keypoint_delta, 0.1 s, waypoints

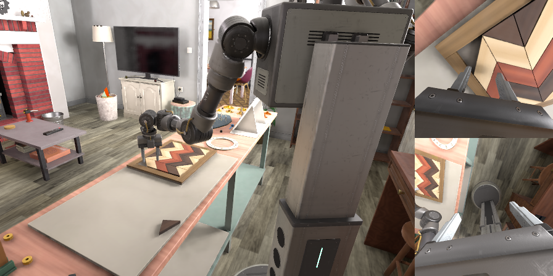R 352 70 1050, 0 100 0, 100 0 9, 110. L -261 561 1079, 0 100 0, 94 0 34, 56. Base. Camera 621, 1 38 93, 100 -4 0

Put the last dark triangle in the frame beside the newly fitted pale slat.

R499500500 L504494475498499509505500493 B500500500
